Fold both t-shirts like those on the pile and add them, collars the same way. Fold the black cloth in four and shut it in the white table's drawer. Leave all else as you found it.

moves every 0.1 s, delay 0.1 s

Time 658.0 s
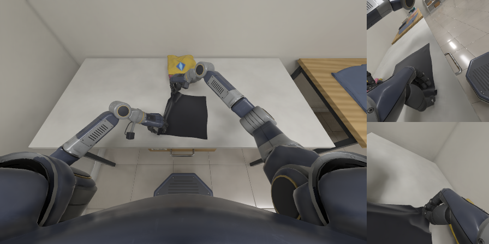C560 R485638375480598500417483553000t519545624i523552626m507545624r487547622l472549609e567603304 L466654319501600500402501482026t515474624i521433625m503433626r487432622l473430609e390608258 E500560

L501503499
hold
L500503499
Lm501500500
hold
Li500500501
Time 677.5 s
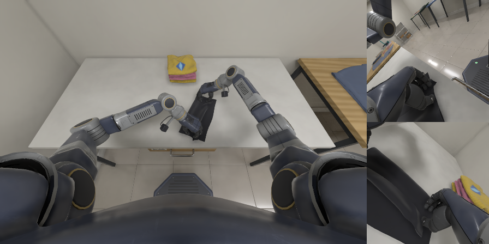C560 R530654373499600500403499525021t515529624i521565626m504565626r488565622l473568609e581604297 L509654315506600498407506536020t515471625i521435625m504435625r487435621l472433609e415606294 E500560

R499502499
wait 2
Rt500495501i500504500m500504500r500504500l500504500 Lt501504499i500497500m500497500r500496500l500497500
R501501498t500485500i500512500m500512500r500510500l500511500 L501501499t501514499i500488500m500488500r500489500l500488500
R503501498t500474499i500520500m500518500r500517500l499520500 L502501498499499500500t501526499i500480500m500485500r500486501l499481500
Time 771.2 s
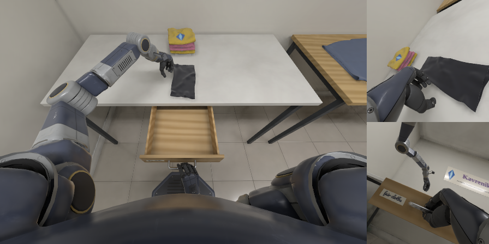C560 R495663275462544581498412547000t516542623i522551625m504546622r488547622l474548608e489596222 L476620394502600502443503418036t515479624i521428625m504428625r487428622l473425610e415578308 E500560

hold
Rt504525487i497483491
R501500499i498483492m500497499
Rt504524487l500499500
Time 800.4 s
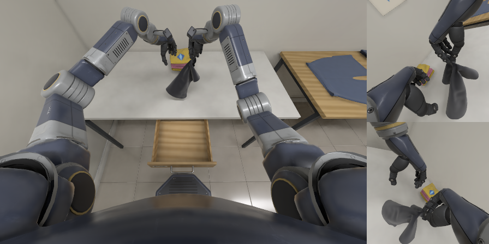C560 R510596393491599508455489589000t516544623i521555626m505553625r487547622l473549609e559592311 L480599395512599506452511413062t515492624i521415626m504415625r488414622l473412609e416571310 E500560

R500493491502503500500 L476495495500503495500
R499494490501503501500 L477497494499503496500
R498494490501503500500 L481506488499503495500e485511489
R497494490502503500500 L485515483499503494500
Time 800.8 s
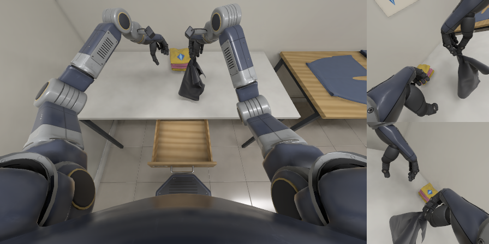C560 R510593389491599511460486591000t516544623i521555626m505553625r487547622l473549609e560594310 L470598393519598505449514415062t515492624i521415626m504414625r488414622l473412609e409575306 E500560

R497494489502503500500 L485519481499503493500
R497494489501503500500 L486519480500503493500
R497494489501503500500 L486519480500503494500
R497494489501503500500 L486519481499503494500
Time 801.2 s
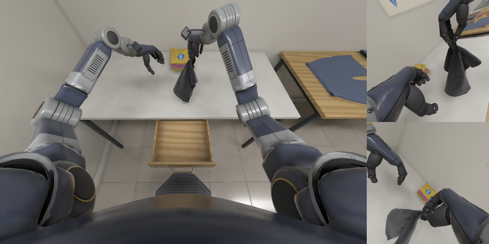C560 R508591386491599514464484592000t516544623i521555626m505553625r487547622l473549609e560596309 L464606385529596503447519417062t515492624i521415626m504414625r488414622l473412609e402585298 E500560

R497494489502503499500 L486520481499503493500
R497495489502503499500 L486520481499503493500
R497495490501503500500 L486520480499503494500e495519480
R498494490501503500500 L486519481499503494500e496518480
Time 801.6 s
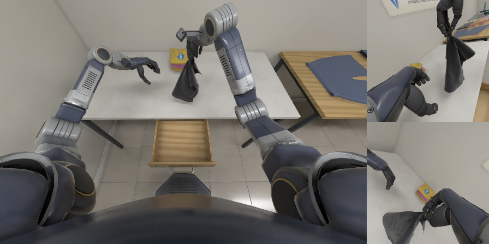C560 R507589381493598517468482593000t516544623i521555626m505553625r487547622l473549609e559597309 L458615377539592501446524419062t515492624i521415626m504414625r488414622l473412609e398596288 E500560

R498494489501503500500 L487519481499503493500e499519481
R497494489501503500500 L487520481499503493500e501519481
R497494489501503500500 L486520481500503494500e502517482
R498495490502502500500 L487518482500503494500
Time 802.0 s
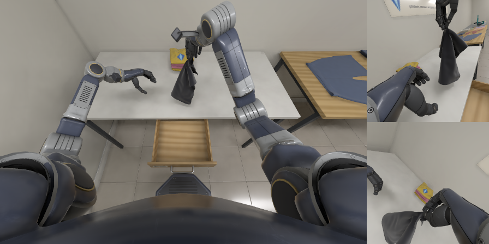C560 R505586377494598519473480594000t516544623i521555626m505553625r487547622l473549609e559597309 L452624369548588498445529422062t515492624i521415626m504414625r488414622l473412609e397605278 E500560

R499497493501501500500 L493510488
L498503496499501499500
L501500499
hold
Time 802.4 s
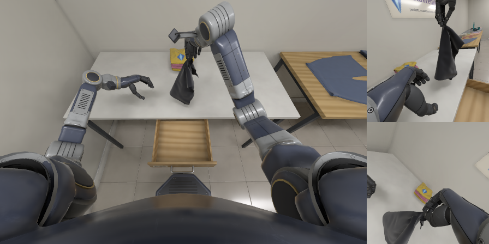C560 R505585376494598520474479594000t516544623i521555626m505553625r487547622l473549609e558597309 L449628365552585497445531423062t515492624i521415626m504414625r488414622l473412609e398609274 E500560

hold
hold
hold
hold
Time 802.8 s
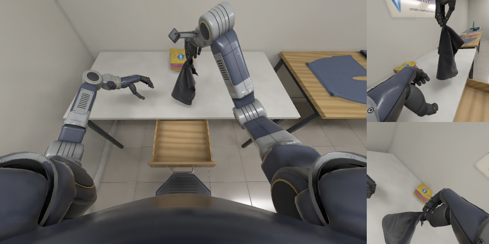C560 R505585375494598520474479594000t516544623i521555626m505553625r487547622l473549609e558597309 L449628365552585496444531423062t515492624i521415626m504414625r488414622l473412609e398609273 E500560

hold
hold
hold
hold
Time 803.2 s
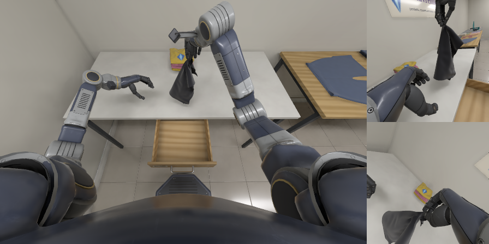C560 R505585375494598520474479594000t516544623i521555626m505553625r487547622l473549609e558597309 L449628365552585496444531423062t515492624i521415626m504414625r488414622l473412609e398609273 E500560

hold
hold
hold
hold
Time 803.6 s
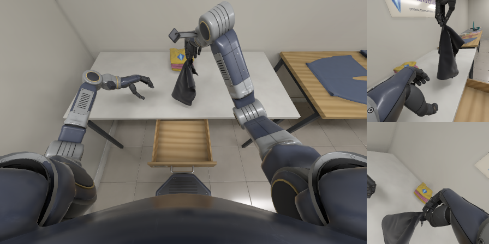C560 R505585376494598520474479594000t516544623i521555626m505553625r487547622l473549609e558597309 L449628365552585496444531423062t515492624i521415626m504414625r488414622l473412609e398609273 E500560

hold
hold
hold
hold
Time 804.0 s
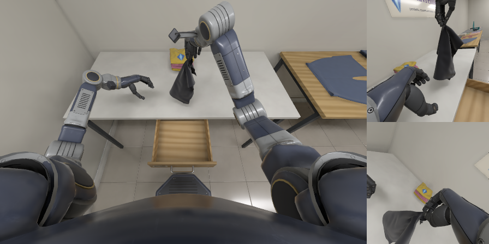C560 R505585375494598520474479594000t516544623i521555626m505553625r487547622l473549609e558597309 L449628365552585496444531423062t515492624i521415626m504414625r488414622l473412609e398609273 E500560

hold
hold
hold
hold
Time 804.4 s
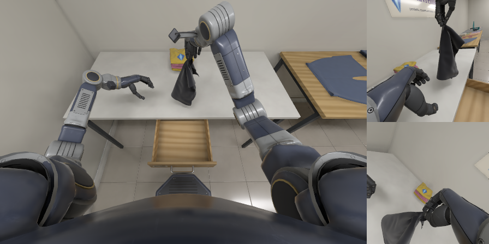C560 R505585375494598520474479594000t516544623i521555626m505553625r487547622l473549609e558597309 L449628365552585496444531423062t515492624i521415626m504414625r488414622l473412609e398609273 E500560

hold
hold
hold
hold
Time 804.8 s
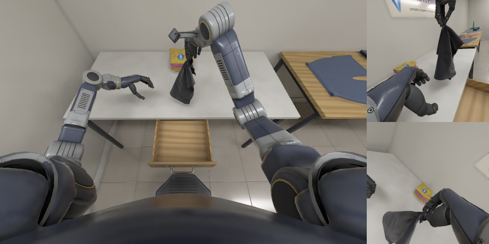C560 R505585376494598520474479594000t516544623i521555626m505553625r487547622l473549609e558597309 L449628365552585496444531423062t515492624i521415626m504414625r488414622l473412609e398609273 E500560

hold
hold
hold
hold
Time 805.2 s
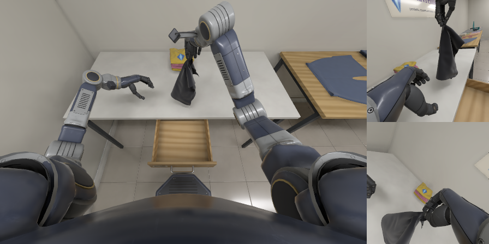C560 R505585375494598520474479594000t516544623i521555626m505553625r487547622l473549609e558597309 L449628365552585496444531423062t515492624i521415626m504414625r488414622l473412609e398609273 E500560

hold
hold
hold
hold
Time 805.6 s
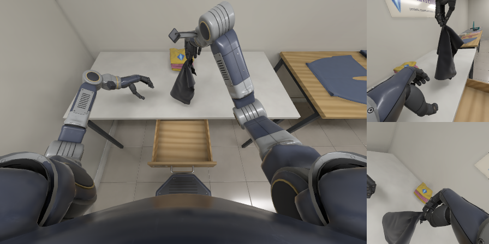C560 R505585376494598520474479594000t516544623i521555626m505553625r487547622l473549609e558597309 L449628365552585496444531423062t515492624i521415626m504414625r488414622l473412609e398609273 E500560

hold
hold
hold
hold
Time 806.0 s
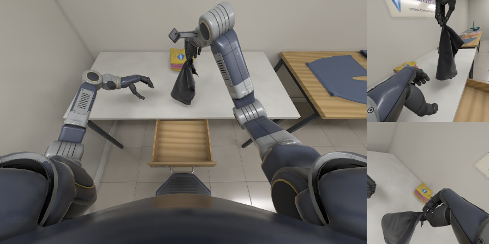C560 R505585376494598520474479594000t516544623i521555626m505553625r487547622l473549609e558597309 L449628365552585496444531423062t515492624i521415626m504414625r488414622l473412609e398609273 E500560

hold
hold
hold
hold
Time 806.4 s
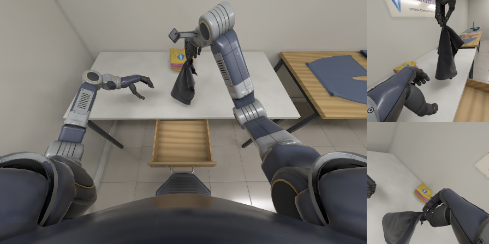C560 R505585376494598520474479594000t516544623i521555626m505553625r487547622l473549609e558597309 L449628365552585496444531423062t515492624i521415626m504414625r488414622l473412609e398609273 E500560

hold
hold
hold
hold
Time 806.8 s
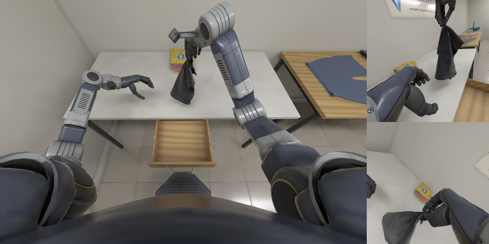C560 R505585375494598520474479594000t516544623i521555626m505553625r487547622l473549609e558597309 L449628365552585496444531423062t515492624i521415626m504414625r488414622l473412609e398609273 E500560

hold
hold
hold
hold
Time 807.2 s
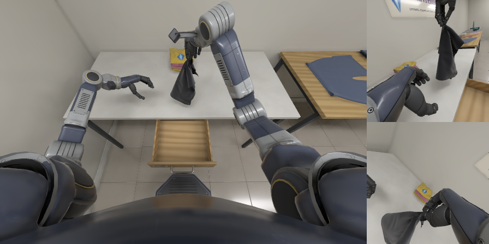C560 R505585375494598520474479594000t516544623i521555626m505553625r487547622l473549609e558597309 L449628365552585496444531423062t515492624i521415626m504414625r488414622l473412609e398609273 E500560

L506502502497498497500t500504500i500496500m500496500r500496500l500499500
L510504506494496494500
L512505507492495492500
L512505507492494492500l500499500
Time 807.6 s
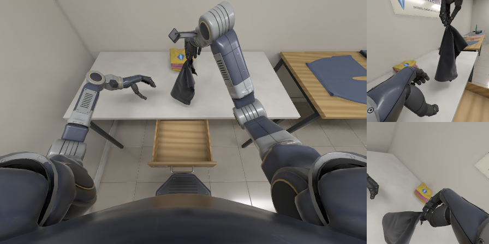C560 R505585376494598520474479594000t516544623i521555626m505553625r487547622l473549609e558597309 L452629367557582493449529419069t515495624i521411626m504411625r488410622l472411609e399610275 E500560

L512505507493494492500l500498500
L512505507493495493500l500498499
L511505507492495493500
L511505506492495492500
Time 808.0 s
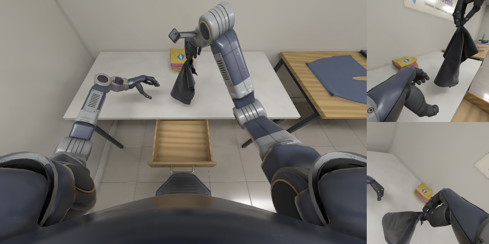C560 R505585375494598520474479594000t516544623i521555626m505553625r487547622l473549609e558597309 L458632371569572488461523411070t515496624i521411626m504411625r488410622l473411609e404611278 E500560

L512505506493495492500
L512505506493494493500
L512505506492494493500
L511506506492495492500
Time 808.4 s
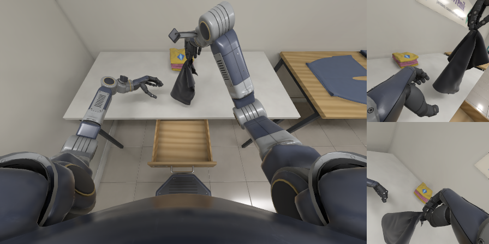C560 R505585375494598520474479594000t516544623i521555626m505553625r487547622l473549609e558597309 L462634374577563487469518406070t515496624i521411626m504411625r488410622l473412609e406612279 E500560

L512506506493495492500
L512505507493495492500
L512505507493495493500
L512506506492494493500e506500505
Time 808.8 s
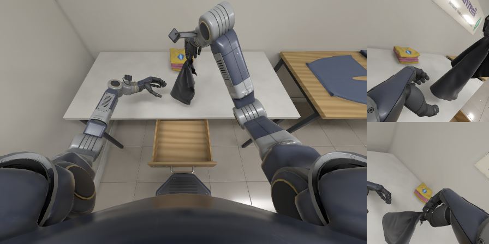C560 R505585375494598520474479594000t516544623i521555626m505553625r487547622l473549609e558597309 L467636377585551486478510403070t515496624i521411626m504411625r488410622l473412609e410614282 E500560

L511506505492494492500
L511505505493495493500
L507502503496497496500
L503500500
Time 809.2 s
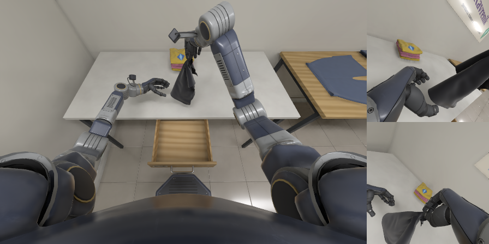C560 R505585375494598520474479594000t516544623i521555626m505553625r487547622l473549609e558597309 L472638380591540488486501401070t515496624i521411626m504411625r488410622l473412609e413614283 E500560

hold
hold
hold
L505501498
L510503497
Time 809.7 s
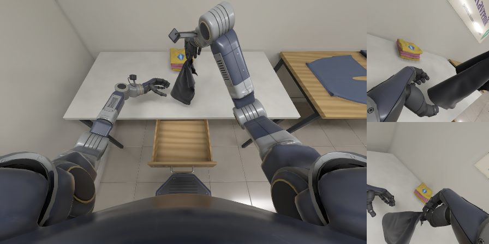C560 R505585375494598520474479594000t516544623i521555626m505553625r487547622l473549609e558597309 L472638380591540488487501401070t515496624i521411626m504411625r488410622l473412609e414615283 E500560

L512503497
L511503497
L511503497
L511504497
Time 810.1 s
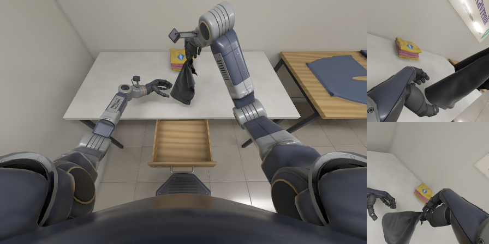C560 R505585375494598520474479594000t516544623i521555626m505553625r487547622l473549609e558597309 L477640380591540488487501401070t515496624i521411626m504411625r488410622l473412609e415616283 E500560

L511504497
L511503497
L511503497
L510503497
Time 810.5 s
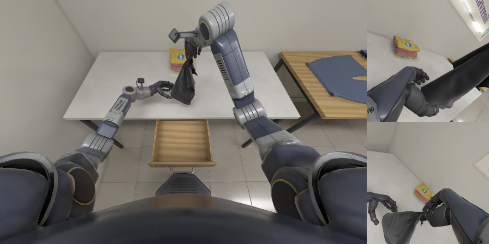C560 R505585375494598520474479594000t516544623i521555626m505553625r487547622l473549609e558597309 L481642379591540488486501401070t515496624i521411626m504411625r488410622l473412609e417617283 E500560

L506502498
hold
hold
hold
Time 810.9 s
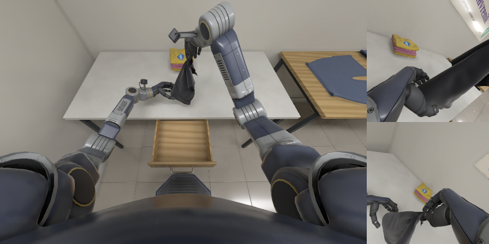C560 R505585375494598520474479594000t516544623i521555626m505553625r487547622l473549609e558597309 L484643379591540488487501401070t515496624i521411626m504411625r488410622l473412609e419618283 E500560

L501499498t500494500i500504500m500505500r500505500l499502500
hold
Lt500494500i500504500m500505500l499501499
L500499499t500495500i500504500m500505500r500505500l499498499
Lt500495500i500504500m500505500r500505500l499497498
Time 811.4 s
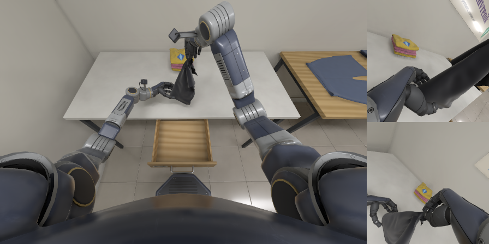C560 R505585375494598520474479594000t516544623i521555626m505553625r487547622l473549609e558597309 L484643379591540488487501401059t515490624i521415626m504416625r488415622l473417611e419618283 E500560

Lt500495500i500504500m500505500r500505500l499495498
Lt500496500i500505500m500505500r500505500l499492498
Lt500496500i500505500m500505500r500505500
Lt500496500i500505500m500505500r500505500
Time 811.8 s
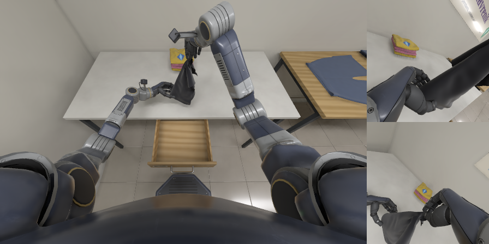C560 R505585375494598520474479594000t516544623i521555626m505553625r487547622l473549609e558597309 L484643379591540488487501401048t515484624i521421626m504422625r488422622l473413610e419618283 E500560

Lt500496500i500506500m500505500r500505500
Lt500497500i500506500m500505500r500505500
Lt500497500i500506500m500505500r500505500
Lt500497500i500506500m500505500r500505500
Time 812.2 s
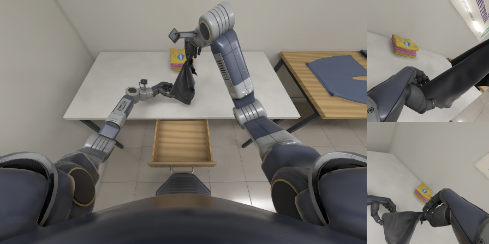C560 R505585375494598520474479594000t516544623i521555626m505553625r487547622l473549609e558597309 L484643379591540488487501401037t515480624i521428626m504429625r488428622l472409609e419618283 E500560

Lt500497500i500506500m500506500r500505500
Lt500497500i500506500m500506500r500505500
Lt500497500i500506500m500506500r500505500
Lt500497500i500506500m500506500r500505500
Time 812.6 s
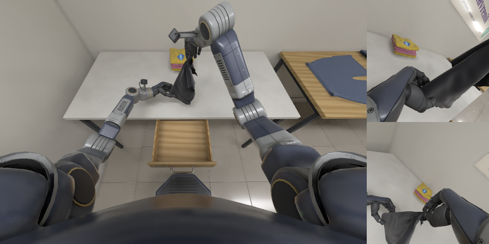C560 R505585375494598520474479594000t516544623i521555626m505553625r487547622l473549609e558597309 L484643379591540488487501401026t515477624i521435626m504436626r488434622l472409609e419618283 E500560

Lt500497500i500506500m500506500r500506500
Lt500496500i500507499m500506499r500506500
Lt500496500i500507499m500506499r500506500
Lt500496500i500506500m500505500r500506500
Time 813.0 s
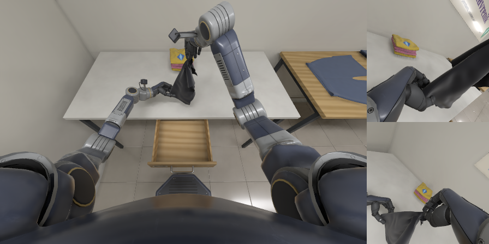C560 R505585375494598520474479594000t516544623i521555626m505553625r487547622l473549609e558597309 L484643379591540488487501401014t515473624i521443625m504443625r488441622l472409609e419618283 E500560

Lt500496500i500504500m500504500r500506500
Lt500496500i500505500m500505500r500506500
Lt500496500i500505499m500505500r500506500
Lt500496500i500505499m500505500r500505499
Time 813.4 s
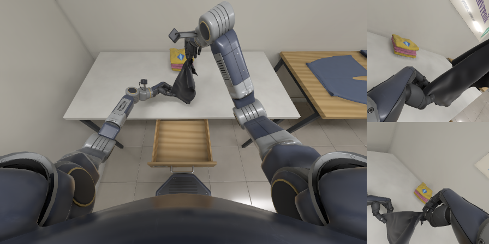C560 R505585375494598520474479594000t516544623i521555626m505553625r487547622l473549609e558597309 L484643379591540488487501401004t515468624i521449626m504449625r488449622l472409609e419618283 E500560

Lt500496500
Lt500495500
Lt500494500
Lt500493499
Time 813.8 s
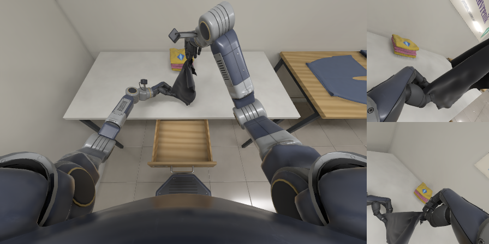C560 R505585375494598520474479594000t516544623i521555626m505553625r487547622l473549609e558597309 L484643379591540488487501401000t515466625i521451625m503452626r488452621l472409609e419618283 E500560

Lt500491497i499505498m501504498
Lt502477491i498513494m501507496l501501500
Lt504466484i497519491m502511494
Lt505463482i498521490l500502501
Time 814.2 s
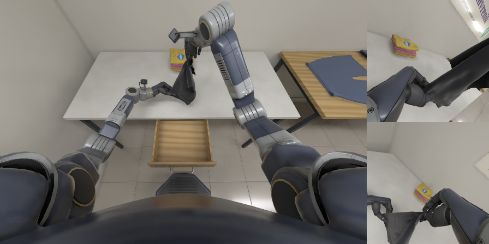C560 R505585375494598520474479594000t516544623i521555626m505553625r487547622l473549609e558597309 L484643379591540488487501401000t514465625i519450625m503452626r488453621l472410609e419618283 E500560

Ll500503501
hold
Ll500501500
hold
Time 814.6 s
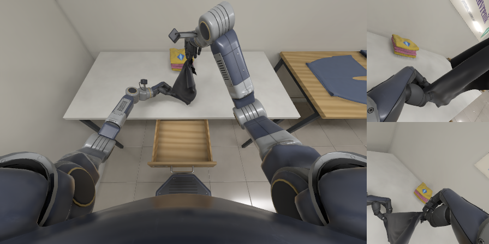C560 R505585375494598520474479594000t516544623i521555626m505553625r487547622l473549609e558597309 L484643379591540488487501401000t514464625i522451625m502453626r488453621l472413610e419618283 E500560

hold
Ll500501500
hold
hold
